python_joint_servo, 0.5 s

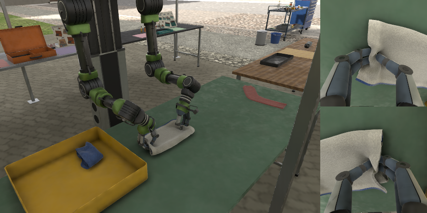R joints 2 -3 99 43 -88 101, 458 -147 20, 1 7 -100, -19 -98 -7, 2, tips 0 -10 141, 12 8 143, -12 10 144. L joints -8 -1 97 42 -82 106, 464 84 21, 1 -7 -100, 16 -99 7, 9, tips 0 13 142, 12 -13 144, -12 -13 144. Torso joints 676. Base. Camera 1155 -709 705, -65 60 -47, 69 73 -3
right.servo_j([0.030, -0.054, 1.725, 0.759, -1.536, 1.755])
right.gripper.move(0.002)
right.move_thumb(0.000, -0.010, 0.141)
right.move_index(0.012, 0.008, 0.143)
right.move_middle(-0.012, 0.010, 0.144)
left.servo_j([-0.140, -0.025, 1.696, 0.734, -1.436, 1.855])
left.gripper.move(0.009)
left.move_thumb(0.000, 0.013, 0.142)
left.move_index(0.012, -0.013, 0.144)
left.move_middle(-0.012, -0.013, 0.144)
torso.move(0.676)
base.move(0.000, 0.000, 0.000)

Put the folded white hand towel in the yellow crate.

right.servo_j([0.014, 0.042, 2.007, 0.781, -1.798, 2.029])
right.gripper.move(0.000)
right.move_thumb(0.000, 0.005, 0.135)
right.move_index(0.012, -0.003, 0.139)
right.move_middle(-0.012, -0.002, 0.139)
left.servo_j([-0.163, 0.070, 1.973, 0.727, -1.703, 2.121])
left.gripper.move(0.000)
left.move_thumb(0.000, -0.003, 0.135)
left.move_index(0.012, -0.001, 0.140)
left.move_middle(-0.012, 0.000, 0.139)
